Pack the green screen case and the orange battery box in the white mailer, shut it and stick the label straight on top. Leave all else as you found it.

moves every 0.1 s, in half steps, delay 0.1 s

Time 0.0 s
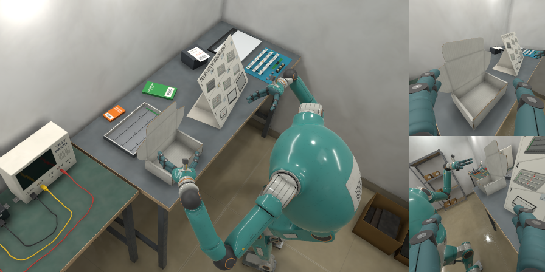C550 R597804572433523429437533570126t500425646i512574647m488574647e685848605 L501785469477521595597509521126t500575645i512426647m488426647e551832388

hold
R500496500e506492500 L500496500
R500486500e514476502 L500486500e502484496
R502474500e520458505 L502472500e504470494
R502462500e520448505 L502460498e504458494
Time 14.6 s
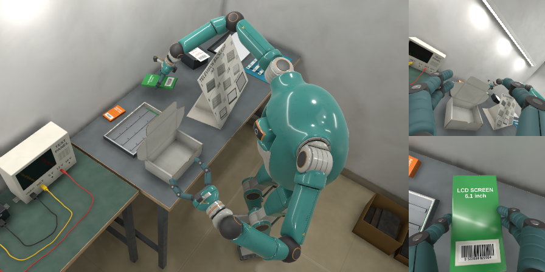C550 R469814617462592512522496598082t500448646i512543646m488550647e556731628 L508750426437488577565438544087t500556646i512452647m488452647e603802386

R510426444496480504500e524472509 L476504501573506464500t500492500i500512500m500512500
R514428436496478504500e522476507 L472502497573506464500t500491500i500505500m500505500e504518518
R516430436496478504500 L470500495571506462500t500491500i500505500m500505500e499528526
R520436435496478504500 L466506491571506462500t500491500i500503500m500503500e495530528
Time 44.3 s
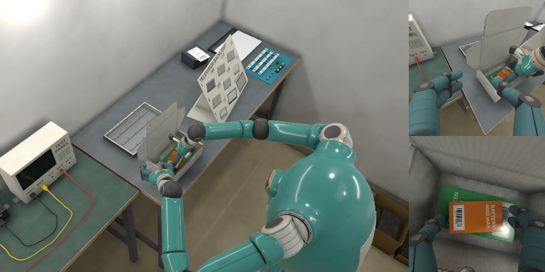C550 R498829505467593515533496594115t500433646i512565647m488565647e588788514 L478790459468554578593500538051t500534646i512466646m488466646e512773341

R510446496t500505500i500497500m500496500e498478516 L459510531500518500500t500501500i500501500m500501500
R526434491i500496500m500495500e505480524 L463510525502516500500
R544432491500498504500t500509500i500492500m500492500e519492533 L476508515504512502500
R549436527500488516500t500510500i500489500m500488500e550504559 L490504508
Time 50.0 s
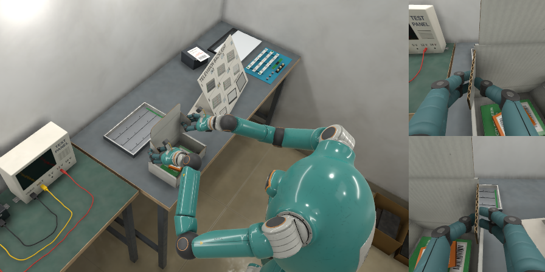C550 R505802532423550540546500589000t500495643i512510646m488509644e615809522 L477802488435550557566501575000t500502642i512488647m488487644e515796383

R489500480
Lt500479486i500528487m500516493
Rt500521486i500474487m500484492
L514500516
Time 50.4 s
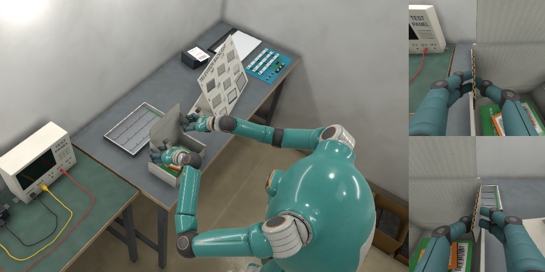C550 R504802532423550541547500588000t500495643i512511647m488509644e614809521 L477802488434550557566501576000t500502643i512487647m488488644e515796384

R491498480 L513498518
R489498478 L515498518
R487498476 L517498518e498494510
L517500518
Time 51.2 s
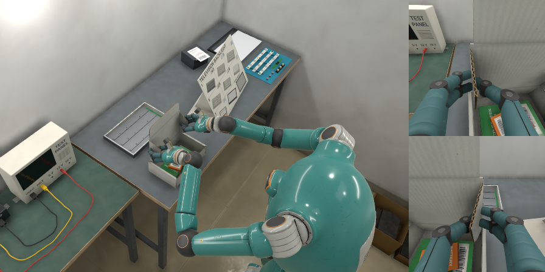C550 R504802531424550542548499588000t500496642i512513647m488509644e613808521 L477802489434550556565501576000t500501642i512485648m488487644e515795385

R497500474500492502500 L522500513504508500500
R503504470502492506500 L528504509506508504500
R509508466504490512500 L534510503510508508500
R513512464508490518500 L538514501514510512500
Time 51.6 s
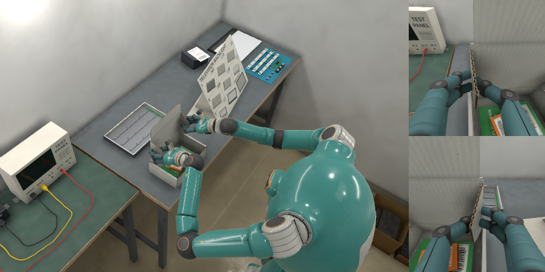C550 R506803530422546542547499588000t500496642i512513647m488509644e615810520 L479803488433546558565501576000t500501642i512485648m488487644e516797383

R515518462509490522500 L540520499516510516500
R515522462509488524500e554536483 L542526499517510518500
R515528462509488522500e555536481 L540532499518510516500e545554467
R513532464509490522500e553536473 L538536501518512516500e559564472
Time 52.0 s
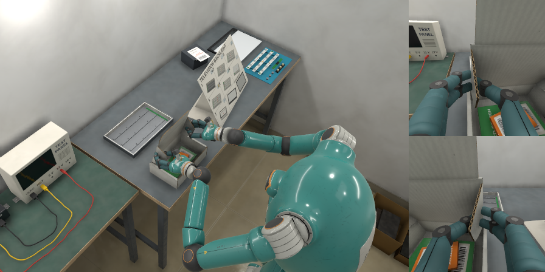C550 R511806526414527543545500589000t500496642i512513647m488510645e629819516 L485806484428526565567501574000t500500642i512484648m488486645e524808374

R511534464507490522500 L536540503516510514500e569568476
R507536468507490520500 L532542503514510512500e572564484
R505532476506490514500 L522538505512510510500e564550486
R502528484504492510500 L514534502508508506500e552536489
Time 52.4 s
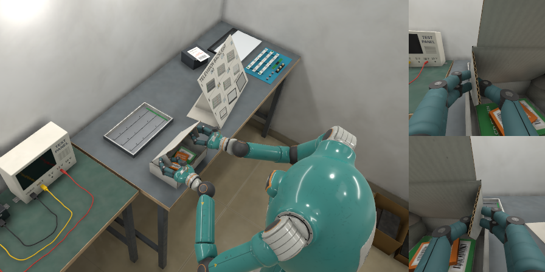C550 R515811524410511543543500590000t500496642i512514647m488511645e637825510 L489810482428511568569500573000t500500642i512484648m488486646e535818370

R502520494502498504500 L504526498504502502500e538524497
R504514504500504500500 L496520494500494498500e528518505
Ri500474489 L494514498e514508506
R496506502 Lt500480485i500527487
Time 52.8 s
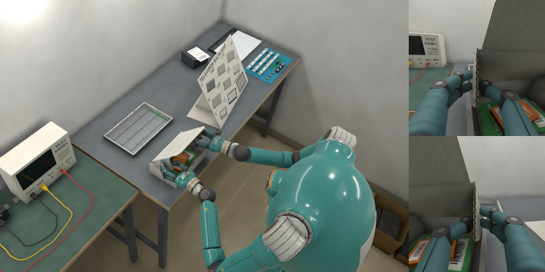C550 R517813524411506545545500589000t500496642i512510646m488511645e641828505 L489812480426505567567500574000t500501643i512487647m488487645e545825368

hold
L496514500
Rt500516491i500483493m500486494 Li500525488
R496506498t500506497i500494498m500495498
R498506496t500499500i500501500m500501500
R508506490t500498500i500502500m500502500
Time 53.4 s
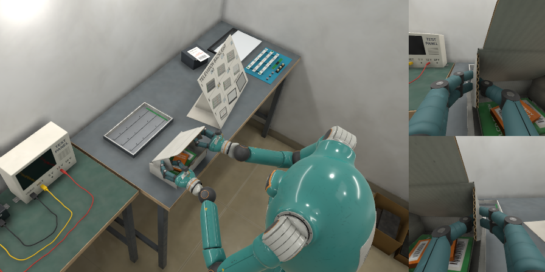C550 R517813524411506544545500590000t500496642i512510647m488511645e641828505 L489812480426506567567500574000t500502642i512488647m488487645e545825369

R520506483t500497500i500502500m500503500
R541504473t500496500i500503499m500503499
R555502463e549512479
R563502460e557512476
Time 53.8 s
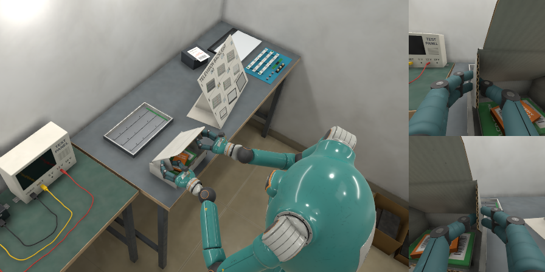C550 R522813520410507544544500590005t500493643i512514647m488515646e646830503 L489812480426506567568499574000t500502642i512488647m488487645e545825369

R563496466502500498500t500495501i500504500m500503501e557506482
R559474482510492494500t500484502i500512500m500512501e553486529
R550452499520480489500t500484502i500511500m500510501
R536436509529474481500t500487502
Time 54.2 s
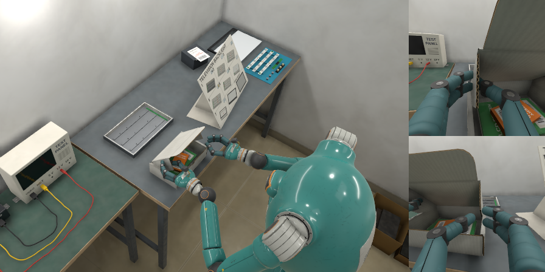C550 R536811513410507542542496591016t500486644i512519647m488519646e658830503 L489812480426506568568499574000t500502642i512488647m488487645e545825369

R522424513535472479500t500493501e504410638
R510418508537474477500e484394634
R500418504537476477500e467384619
R488422498539478477500
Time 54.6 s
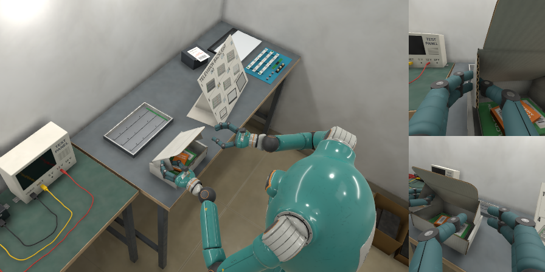C550 R541795514404513526521469593037t500473645i512527646m488526646e660812530 L489812480426506567568500574000t500502642i512488647m488487645e545825369

R478428493539480475500
R470432489539482473500
R462438483541482473500e417392544
R455446477541484473500e407402525
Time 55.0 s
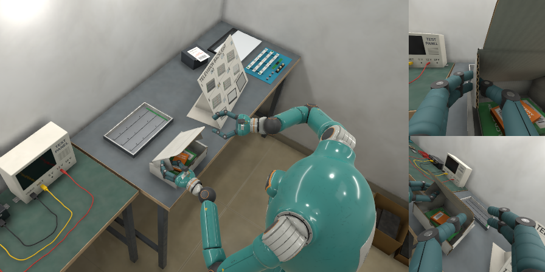C550 R537778512405525517500442581037t500472645i512527646m488526646e647788548 L489812480426506567567500574000t500502642i512488647m488487645e545825369

R449454475539486473500e398414507
R441462468539488471500
R437472464541490471500
R431480460539490469500
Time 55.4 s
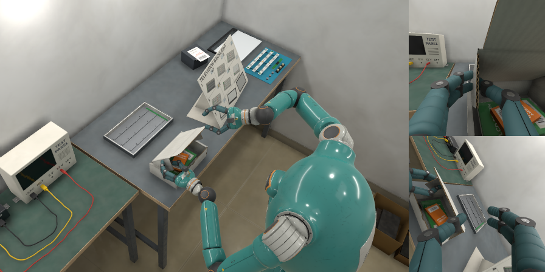C550 R527768507410539517478423560037t500472645i512527646m488526646e625769550 L489812480426506567567500574000t500502642i512488647m488487645e545825369

R429492456537492469500
R427502454537494469500
R431510456535494471500e408450435
R447512467525496477500e435462448
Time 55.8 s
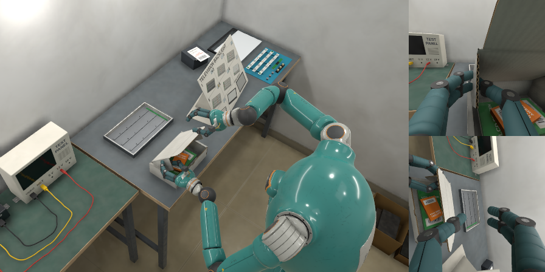C550 R510767497421555527454417532037t500472645i512527646m488526646e596754536 L489812480426506567567499574000t500502642i512488647m488487645e545825369

R467510479514498486500
R484508492506498492500 Lt500478484i500524489
hold
hold
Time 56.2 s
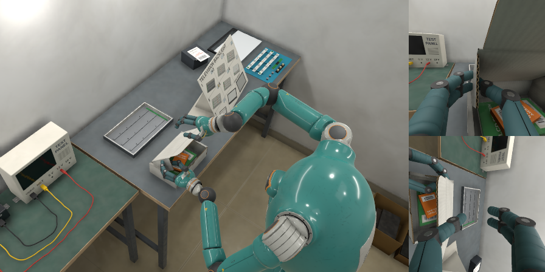C550 R504768493426560531445420523037t500472645i512527646m488526646e591752532 L489812480426506567568499574000t500502642i512488647m488487645e545825369

R500500500
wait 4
R498502502
hold
hold
hold
